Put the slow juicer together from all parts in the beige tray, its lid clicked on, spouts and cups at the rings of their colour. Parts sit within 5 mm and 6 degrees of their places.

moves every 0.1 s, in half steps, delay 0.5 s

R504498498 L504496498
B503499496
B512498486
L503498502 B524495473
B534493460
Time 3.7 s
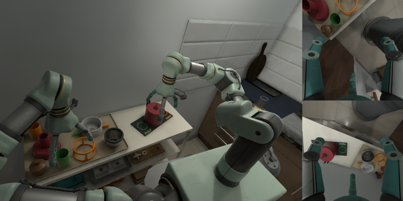C537 R537633412500600500408500461142t500418647i571541647m429541647e606587420 L449635347500600500592500540142t500582647i571459647m429459647e429601284

B542490451
R503502509 B546489445
B547489444
B544490447
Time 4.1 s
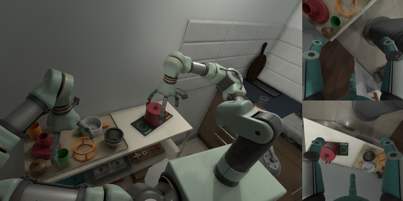C537 R540632416500600501407500464142t500418647i571541647m429541647e609587423 L450634354500600501593499536142t500582647i571459647m429459647e428600295

B539491454
B530493464
B519496477
hold
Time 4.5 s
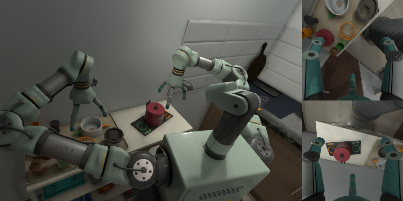C537 R555633441500600499402500479142t500418647i571541647m429541647e624587435 L456635395500600499598500521142t500582647i571459647m429459647e425600336

hold
hold
hold
hold
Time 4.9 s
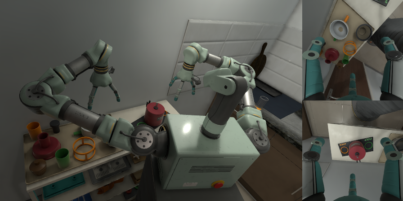C537 R568633455500600499401500490142t500418647i571541647m429541647e636587442 L465635420500600499599500510142t500582647i571459647m429459647e427601364

hold
hold
hold
hold
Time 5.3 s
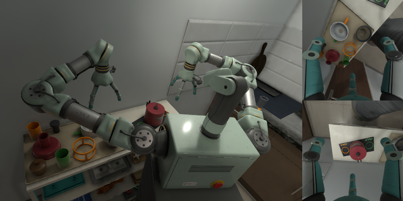C537 R568632453500600500401500490142t500418647i571541647m429541647e636587442 L464634417501600500599499510142t500582647i571459647m429459647e427601364

hold
hold
hold
hold
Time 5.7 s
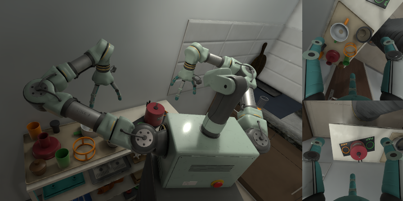C537 R568633455500600499400500490142t500418647i571541647m429541647e636587442 L465635420500600499599500510142t500582647i571459647m429459647e427601365

E510500
E534500
E562500
E579500
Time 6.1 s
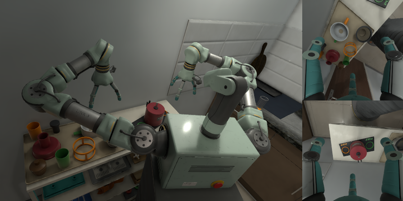C537 R568633454500600500401500490142t500418647i571541647m429541647e636587442 L464635419500600500599500510142t500582647i571459647m429459647e427601365

E574500
E550500
hold
hold
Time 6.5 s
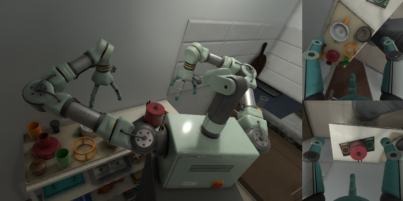C537 R568633455500600500400500490142t500418647i571541647m429541647e636587442 L464635419500600500599500510142t500582647i571459647m429459647e427601365

hold
hold
hold
hold
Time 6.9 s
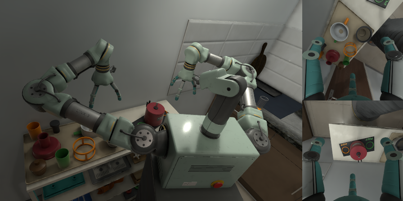C537 R568633455500600500401500490142t500418647i571541647m429541647e636587442 L464635419500600500599500510142t500582647i571459647m429459647e427601365

R523498481 L494508486t500495500i495503500m504503500
R545498466 L483518474500498500500t500488500i489506500m511506500
R571498446 L470534459500496500500t500488500i490506500m510506500
R586496433 L460544446501494501500t500490500i491505500m510505500
R596498425 L452554437501492501500t500494500i490506500m509505500
R599498425 L446562431500490500500t500495500i490506500m510505500
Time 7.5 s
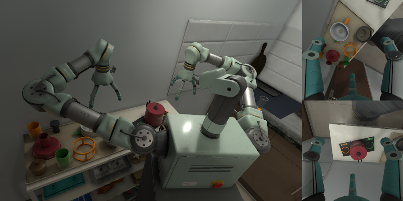C537 R568633455500600500401500490142t500418647i571541647m429541647e636587442 L464635419500600500599500510142t500582647i571459647m429459647e427601365

R599500425500500500500 L442564430500490500500t500495500i490506500m509506500
R597498427 L440566429500490500500t500494500i490506500m509506500
R586500436 L440566429500490500500t500493500i490506500m510506500
R571498446 L440566429499490501500t500492500i490506500m510506500
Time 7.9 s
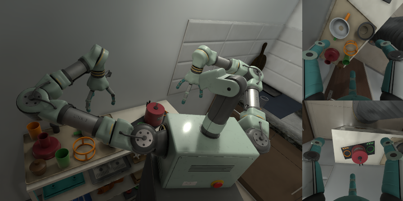C537 R578633447500600500400500490142t500418647i571541647m429541647e645588440 L459640413500600500599500512120t500568647i559466647m441466647e425605359

R547498464 L442566427499490501500t500491500i496502500m504502500
R526498481 L443566429499492501500t500491500i496502500m504502500
L445566427501492501500t500491500m503502500
L446566426501492501500t500492500
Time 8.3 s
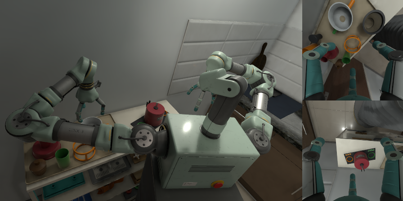C537 R595633434499600500401499490142t500418647i571541647m429541647e663590434 L449652401501600500598499518094t500560647i545474647m454474647e423618340

L449566426501490501500t500493499i488507498m513507498
L452566426499490501500t500497500i499500500m501500500
L457564428499490501500m499499500
L462560435499492501500
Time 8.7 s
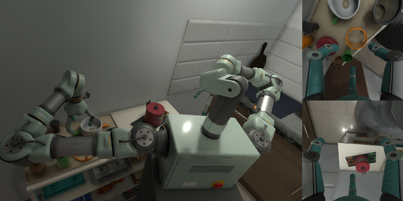C537 R600633430500600500400500490142t500418647i571541647m429541647e669591431 L440663390501600500597500523078t500549647i539477647m460477647e426627325

L472552447500494500500i503499500
L481542461e523524464
L491526478
hold
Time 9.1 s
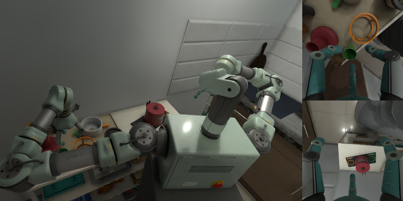C537 R600633430500600500401500490142t500418647i571541647m429541647e669591431 L431674379500600500596500528068t500544647i535479647m465479647e431632311

hold
hold
hold
hold
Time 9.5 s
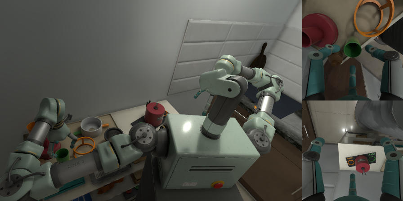C537 R600633430500600500400500490142t500418647i571541647m429541647e669591431 L428681373500600500595500530071t500544647i538478647m462478647e435635304

hold
R503496497 L503494497
R504496496 L504494496
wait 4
L503510500
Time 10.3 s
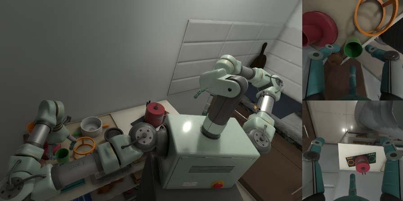C537 R600633430500600500401500490142t500418647i571541647m429541647e669591431 L427682372500600500595500531071t500544647i538478647m462478647e435636303

L504524498
L506538500
L504544498t500495500i496502500m504502500
L503546500m504503500e506526500
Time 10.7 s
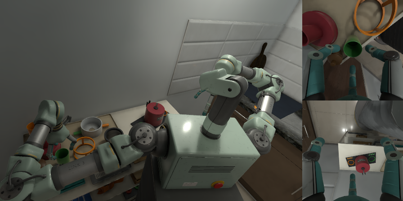C537 R601633430500600500401500490142t500418647i571541647m429541647e669591431 L427682372500600500595500531071t500544647i538478647m462478647e436636303

L501542499t500494500i495502500m504503500
L503530500t500494500i495502500m504503500
Lt500494500i495503500m505502500
Lt500494500i496503500m505502500
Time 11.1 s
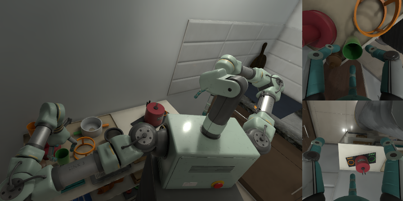C537 R601633430500600500400500490142t500418647i571541647m429541647e669591431 L428687372500600500595500531070t500543647i538478647m463478647e436638303

Lt500494500i496503500m505502500
Lt500497499i497502499m502502499
Lt500493498i492505498m508505498
Lt500489496i486508495m513508495
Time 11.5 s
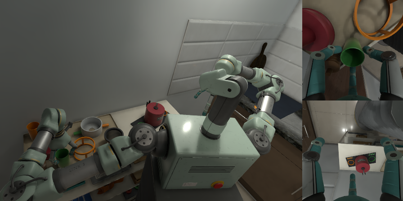C537 R601633430500600500400500490142t500418647i571541647m429541647e669591431 L428693372500600500595500531057t500536647i532481647m468482647e437641303

Lt500488496i485509495m515509495
hold
Lm514508495
L503492497
L501470499501496501500
L503440500501492501500
L506402505500482500500
L513374515500472500500
L524360530500462500500
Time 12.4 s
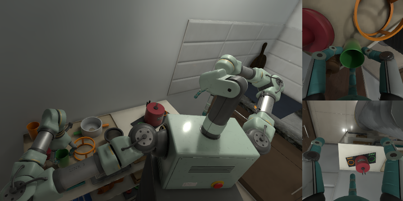C537 R601633430500600500401500490142t500418647i571541647m429541647e669591431 L428693372500600500595500531052t500533647i530482646m470482646e437641302

L536362547500458500500e459422568
L551376569500456500500e454424594
L566396588500458500500
L581422601500458500500
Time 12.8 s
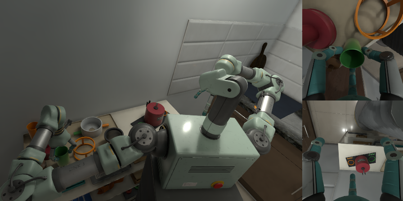C537 R601633430500600500401500490142t500418647i571541647m429541647e669591431 L428684372500600501593500536052t500533647i530482646m471482646e435636304

L591446611500458500500
L600470613500456500500
L604488615500456500500
L608506610500456500500
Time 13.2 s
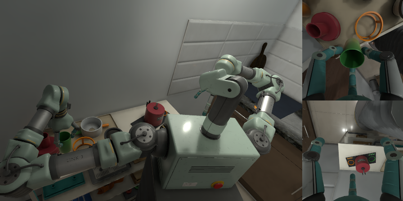C537 R601633430500600500400500490142t500418647i571541647m429541647e669591431 L433663380500600501583500556052t500533647i530482646m471482646e428625316

L611518607501456499500
L615528603501454499500
L616536598501454499500
L619540596501454499500e533488650
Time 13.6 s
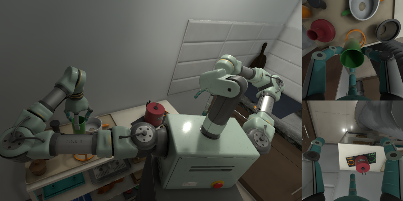C537 R601633430500600500400500490142t500418647i571541647m429541647e669591431 L447655398499600500568500573052t500533647i530482646m471482646e423618338

L620544591501456499500i486509495m513509495e543496648
L623544588501456499500e553510649
L625546583501456499500e563520645
L628546580503454500500e571532641
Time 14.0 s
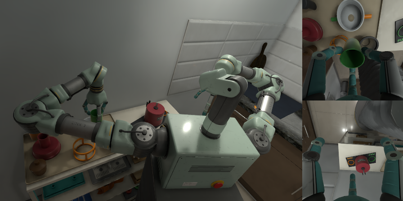C537 R601633430500600500400500490142t500418647i571541647m429541647e669591431 L463658415499600500549501587052t500533647i530482646m471482646e425613362

L629552575503454500500e584534637
L629550572503456500500e589534628
L630552568501456499500
L627558563501456499500
